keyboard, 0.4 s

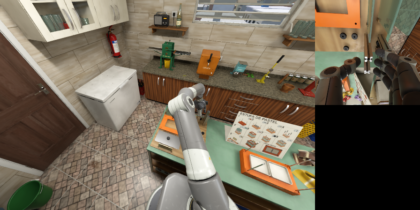R 407 757 632, 34 94 -7, 36 -7 93, 35, tips 0 -30 176, 30 28 178, 0 28 178, -30 28 178. Base. Camera 934, 0 72 70, 100 0 0

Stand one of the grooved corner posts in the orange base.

> f18
